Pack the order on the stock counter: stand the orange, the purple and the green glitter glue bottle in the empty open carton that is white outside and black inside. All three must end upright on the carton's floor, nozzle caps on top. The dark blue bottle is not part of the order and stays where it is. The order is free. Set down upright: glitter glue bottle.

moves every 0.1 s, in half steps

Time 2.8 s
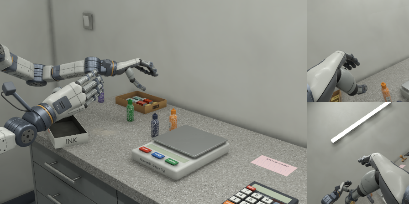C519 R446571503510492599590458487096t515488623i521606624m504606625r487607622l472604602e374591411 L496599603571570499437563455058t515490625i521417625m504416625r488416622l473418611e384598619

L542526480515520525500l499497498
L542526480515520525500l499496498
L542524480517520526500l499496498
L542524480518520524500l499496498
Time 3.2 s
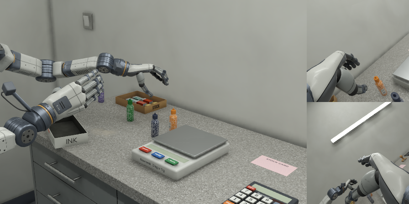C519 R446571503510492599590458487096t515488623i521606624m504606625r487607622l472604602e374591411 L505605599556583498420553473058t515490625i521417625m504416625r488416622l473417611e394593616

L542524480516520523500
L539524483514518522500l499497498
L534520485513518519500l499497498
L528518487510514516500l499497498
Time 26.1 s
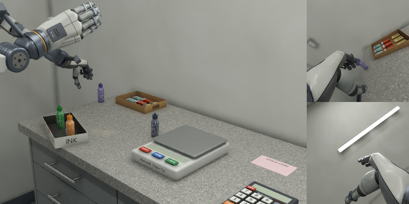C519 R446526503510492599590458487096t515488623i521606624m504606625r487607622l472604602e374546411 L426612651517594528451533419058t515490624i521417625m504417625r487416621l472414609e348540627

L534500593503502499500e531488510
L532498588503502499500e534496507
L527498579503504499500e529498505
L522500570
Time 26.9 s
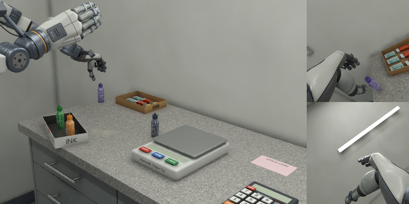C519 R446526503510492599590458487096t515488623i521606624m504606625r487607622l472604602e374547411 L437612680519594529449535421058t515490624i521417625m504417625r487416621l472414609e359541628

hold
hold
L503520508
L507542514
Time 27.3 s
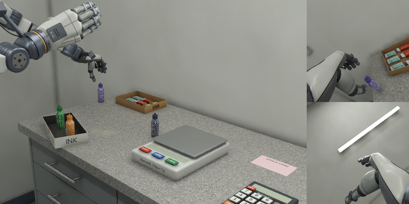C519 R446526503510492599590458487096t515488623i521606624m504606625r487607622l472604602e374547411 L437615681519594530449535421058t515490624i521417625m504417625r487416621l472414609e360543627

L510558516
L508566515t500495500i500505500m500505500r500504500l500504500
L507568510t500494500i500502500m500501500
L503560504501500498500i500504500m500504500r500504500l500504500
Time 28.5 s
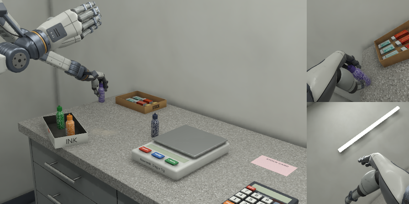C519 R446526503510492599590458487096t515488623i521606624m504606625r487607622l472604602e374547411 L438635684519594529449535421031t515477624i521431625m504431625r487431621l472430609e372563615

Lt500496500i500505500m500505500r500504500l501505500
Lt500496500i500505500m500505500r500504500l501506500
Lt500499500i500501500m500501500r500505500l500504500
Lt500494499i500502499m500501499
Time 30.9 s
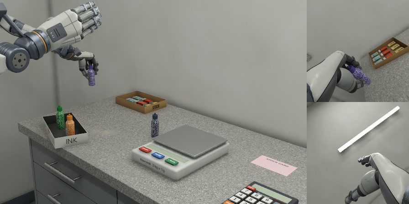C519 R446526503510492599590458487096t515488623i521606624m504606625r487607622l472604602e374547411 L431606654522594525437534430025t515474624i521435625m504433625r488440621l472438609e344540626

L477498399500516500500e440548459
L475500398497516501500e452536462
L477500399497516501500e460518472
L475502398497516501500e468510478
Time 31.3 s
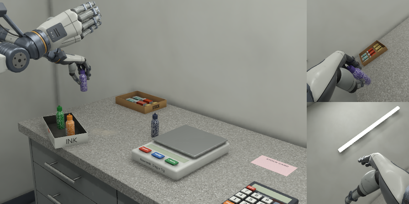C519 R446526503510492599590458487096t515488623i521606624m504606625r487607622l472604602e374546411 L426605632524594522429533438025t515474624i521435625m504433625r488440621l472438609e333548618

L475502398497518501500e473508478
L476500400499518502500e476508480
L477500403499518502500e480508482
L478502410497524501500e482498487
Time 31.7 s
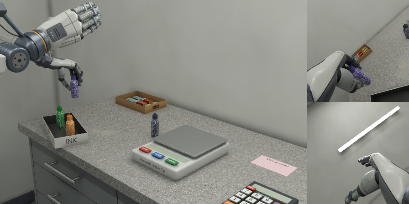C519 R446526503510492599590458487096t515488623i521606624m504606625r487607622l472604602e374546411 L421606610526595518421532448025t515474624i521435625m504433625r488440621l472438609e327550613

L480510415497524501500e481500489
L480522415497518501500
L482536425497510501500
L485550442500506500500
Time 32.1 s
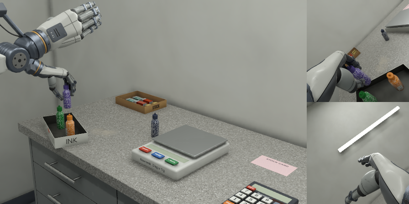C519 R446526503510492599590458487096t515488623i521606624m504606625r487607622l472604602e374546411 L417612593528595514415531457025t515474624i521435625m504433625r488440621l472438609e324554608

L491558463500504500500t501489498i500505499
L496554480t501491499i500504500m500504499e501524478
L499542493497502501500t501490498i500505499
L499520497t501489497i500506498
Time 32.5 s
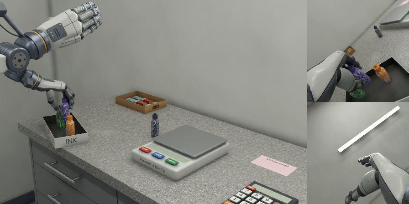C519 R446526503510492599590458487096t515488623i521606624m504606625r487607622l472604602e374546411 L416622589528595513414531459025t515474625i521435625m504433626r488440621l472438609e323560602

L500504500t501488497
Lt500490498i499505499
Lt500491498i499504499
hold
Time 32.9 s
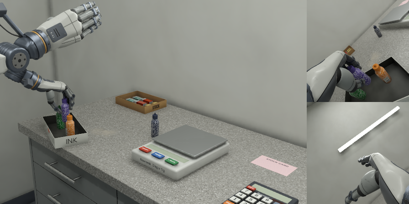C519 R446526503510492599590458487096t515488623i521606624m504606625r487607622l472604602e374546411 L416622589528595513414530459025t515474624i521434625m504433626r488440621l472438609e323560601

hold
hold
L499498502
hold
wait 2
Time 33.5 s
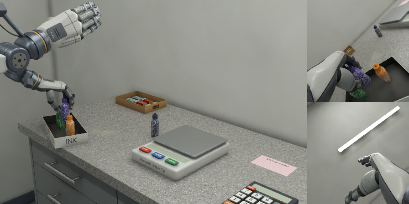C519 R446526503510492599590458487096t515488623i521606624m504606625r487607622l472604602e374546411 L416622589527595513414530459025t515474624i521434625m504433626r488440621l472438609e323560602

L501514498
L503530499
L501540498
L501540498
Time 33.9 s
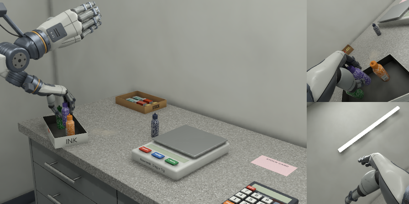C519 R446526503510492599590458487096t515488623i521606624m504606625r487607622l472604602e374546411 L416626589527595513414530459025t515474624i521434625m504433626r488440621l472438609e324563599

L500536500
L500530500501500498500
L500522500
L500514500
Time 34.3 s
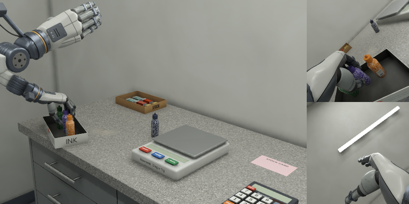C519 R446526503510492599590458487096t515488623i521606624m504606625r487607622l472604602e374546411 L416634589528595513414531459025t515474624i521434625m504433626r488440621l472438609e324566595

L500506500
hold
Lt500490498i500506499
Lt500488497
Lt500491498i500505499
Lt500497499i500502499m500501499
L499500502t500501500i500499500m500499500r500499500l500499500
Lt500503500i500497500m500497500r500496500l500496500
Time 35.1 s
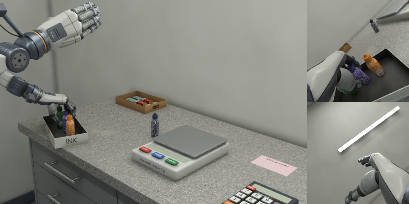C519 R446526503510492599590458487096t515488623i521606624m504606625r487607622l472604602e374546411 L416634589528595513414531459027t515475624i521433625m503432625r488440621l472437609e324566595

L500498500t500505500i499495500m500495500r500494500l500494500
L500496500t500514500i499486500m500487500r500486500l498481500
L500496500t500510500i500489500m500490500l500485500
L500496500r500488500l501489499
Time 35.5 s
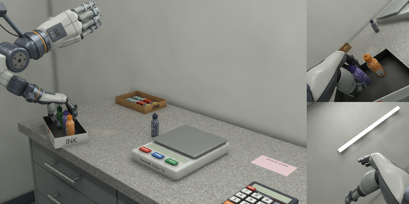C519 R446526503510492599590458487096t515488623i521606624m504606625r487607622l472604602e374546411 L416634589528595513414531459050t515486624i521421626m503421626r487427621l471421610e324566595

L500494500r500493500
L500486500e502492514
L500472500r500498500
L498450499
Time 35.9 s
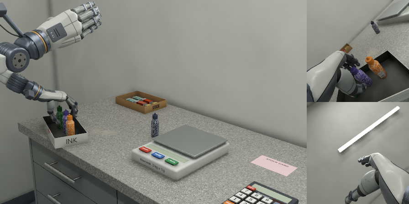C519 R446526503510492599590458487096t515488623i521606624m504606625r487607622l472604602e374546411 L416631589528595513414531459052t515487624i521420625m503420625r487420621l472417609e324564598

L498430499
L500418500
L500416500e500464538
L500422500499500502500e504466535
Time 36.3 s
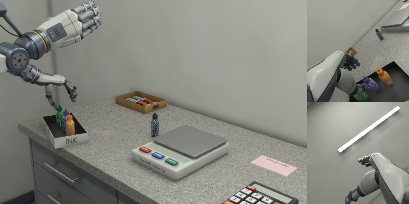C519 R446526503510492599590458487096t515488623i521606624m504606625r487607622l472604602e374546411 L416616589528595513414531459052t515487624i521420625m503420625r487419621l472417609e323557604

L500434500e503474526
L500460500
L500484500
hold
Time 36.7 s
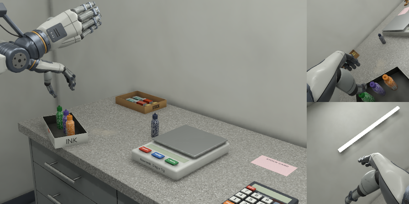C519 R446526503510492599590458487096t515488623i521606624m504606625r487607622l472604602e374546411 L416604589527595513414530459052t515487624i521420625m503420625r487419621l472417609e323554608

hold
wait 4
L500502500
hold
hold
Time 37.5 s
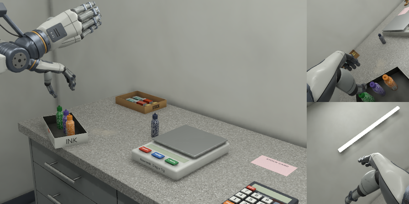C519 R446526503510492599590458487096t515488623i521606624m504606625r487607622l472604602e374546411 L416604589528595513414531459052t515487624i521420625m503420625r487419621l472417609e323554608

hold
hold
hold
hold
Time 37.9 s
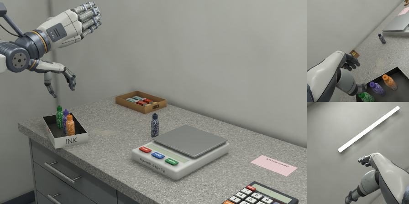C519 R446526503510492599590458487096t515488623i521606624m504606625r487607622l472604602e374546411 L416604589528595513414531459052t515487624i521420625m503420625r487419621l472417609e323554608

hold
hold
hold
hold
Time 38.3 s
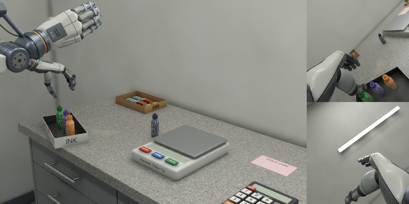C519 R446526503510492599590458487096t515488623i521606624m504606625r487607622l472604602e374546411 L416604589528595513414531459052t515487624i521420625m503420625r487419621l472417609e323554608

done
